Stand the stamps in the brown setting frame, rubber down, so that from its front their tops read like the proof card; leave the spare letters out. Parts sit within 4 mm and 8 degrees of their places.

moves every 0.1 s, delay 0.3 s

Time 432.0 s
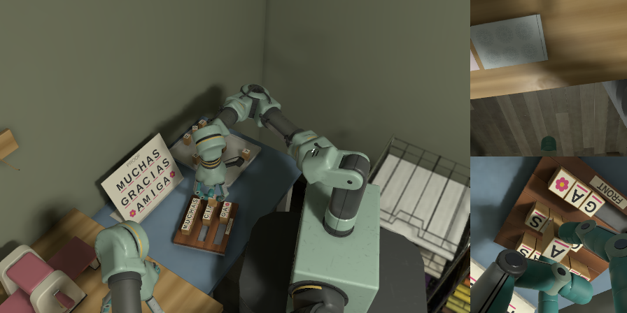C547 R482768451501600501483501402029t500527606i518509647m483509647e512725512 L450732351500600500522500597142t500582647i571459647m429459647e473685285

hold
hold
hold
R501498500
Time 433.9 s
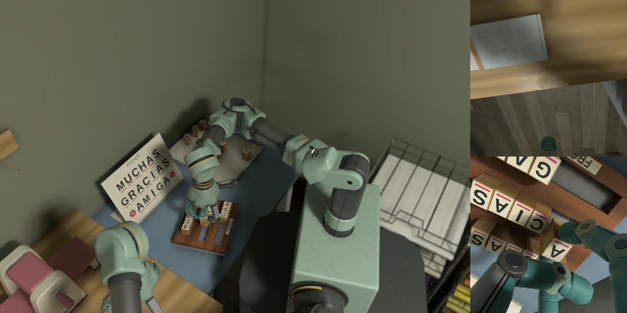C547 R478774439499600501475501403028t500527606i518509647m483509647e502730503 L450732350500600500522500597142t500582647i571459647m429459647e473685285

R501508501
hold
hold
R501500500
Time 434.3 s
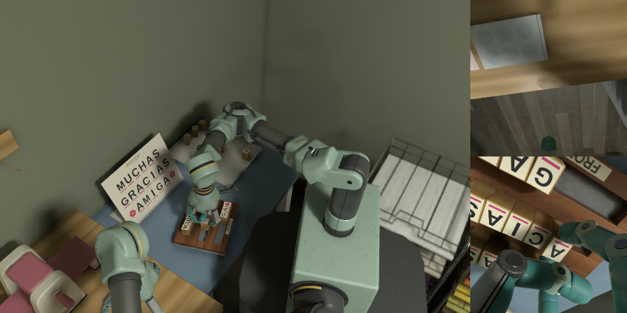C547 R478780440499600501475501403028t500527606i518509647m483509647e503734504 L450732351500600500522500597142t500582647i571459647m429459647e473685285

hold
hold
hold
hold
Ri504502500m496502500
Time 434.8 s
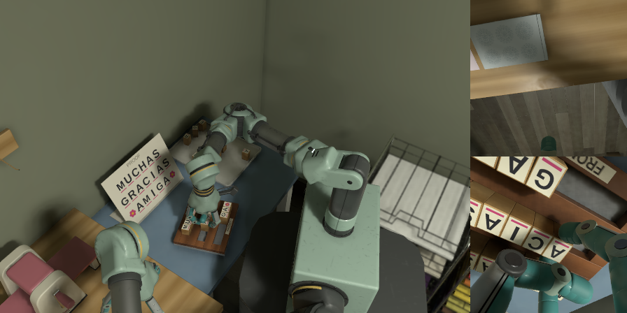C547 R478781440499600501475501403029t500527606i518509646m483509647e503735504 L450732350500600500522500597142t500582647i571459647m429459647e473685285

Ri507504500m493504500
Ri509505500m491505500
Ri506504500m494504500
Ri500501500m500501500
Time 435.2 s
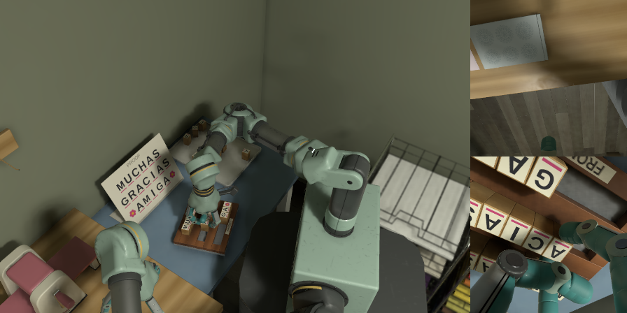C547 R478781440499600501475501403031t500527606i519509646m481510647e503735504 L450732350500600500522500597142t500582647i571459647m429459647e473685285

Ri496499500m504499500
Ri496498500m507496500
Rm504498500
Rm501500500
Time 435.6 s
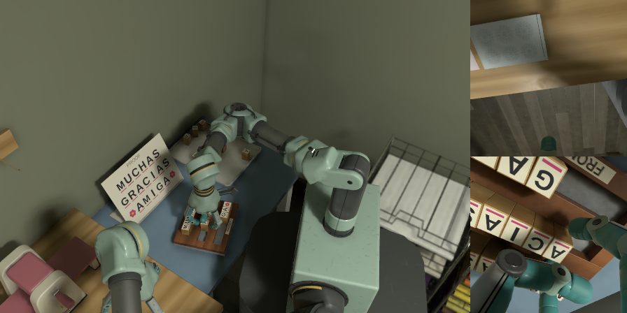C547 R478781440499600501475501403039t500527606i525513646m476514647e503735504 L450732350500600500522500597142t500582647i571459647m429459647e473685285

Ri499500500m498501500
hold
hold
hold
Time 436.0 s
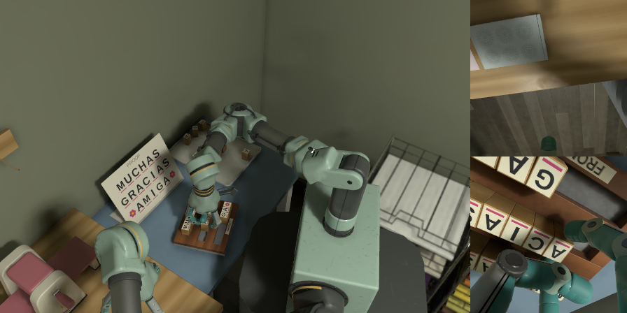C547 R478781440499600501475501403034t500527606i522512646m480512647e503735504 L450732350500600500522500597142t500582647i571459647m429459647e473685285

R501493500
R501486501
R500479506500503500500
R499476513500507500500
R496480527499515500500
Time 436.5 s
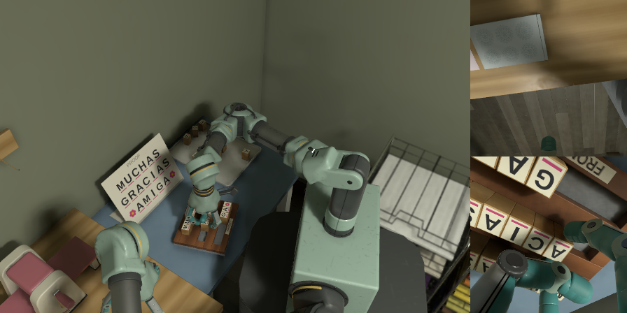C547 R478781440499600501475501403035t500527606i521512646m479512647e503735504 L450732351500600500522500597142t500582647i571459647m429459647e473685285

R494486541499522500500
R491493556498529501500
R489496565498534501500
R488499571498538501500
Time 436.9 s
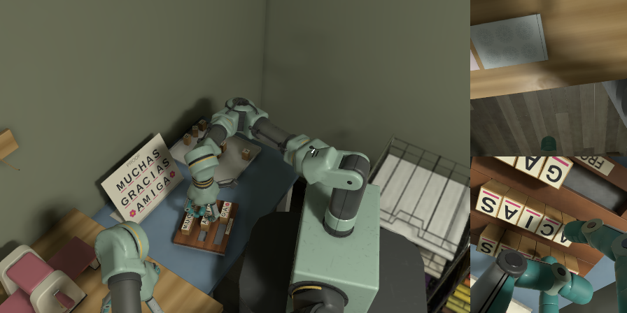C547 R477775444499600501469500405035t500527606i521512646m479512647e505731506 L450732350500600500522500597142t500582647i571459647m429459647e473685285

R487499573498539502500
R486499573499540502500
R486499573499540502500
R486499573499540502500
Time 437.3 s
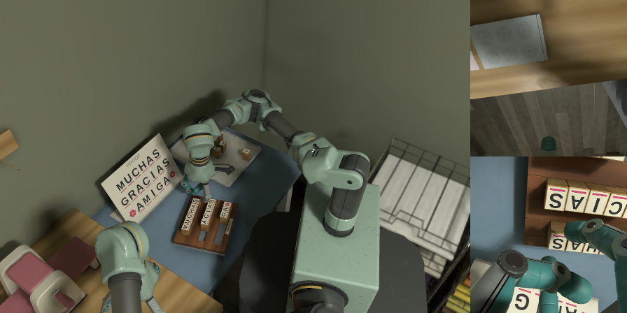C547 R473773463498600499438498422035t500527606i521512646m479512647e518731516 L451732351500600500522500597142t500582647i571459647m429459647e474685285

R485499573499540503500
R485500572500540503500
R485502572500540503500
R485503570501538503500
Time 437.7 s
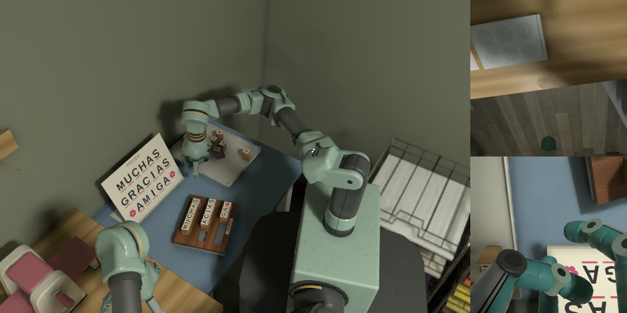C547 R468773487496600498410495457035t500527606i521512646m479512647e530731522 L451732351500600500522500597142t500582647i571459647m429459647e474685285

R485505566501537502500
R486506559501533502500
R488507551501529502500
R491506539501522502500
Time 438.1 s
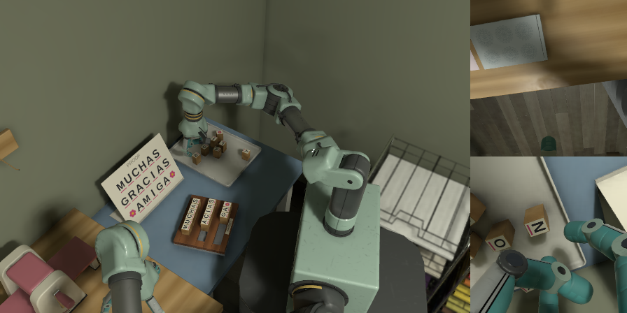C547 R463774511492600500400492501035t500527606i521512646m479512647e535732524 L451732351500600500522500597142t500582647i571459647m429459647e473685285

R494504527501516502500
R496502515501509501500
hold
hold
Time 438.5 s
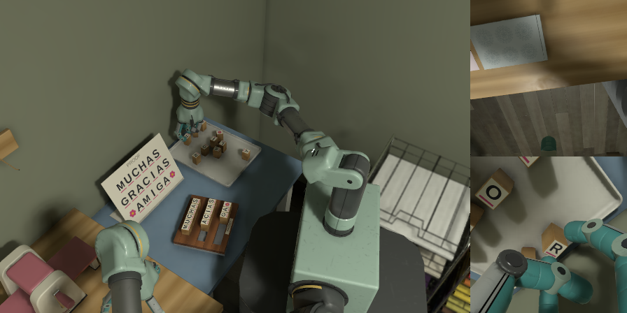C547 R459777529491600503407491535035t500527606i521512646m479512647e533733523 L450732351500600500522500597142t500582647i571459647m429459647e473685285

hold
hold
hold
R501498499
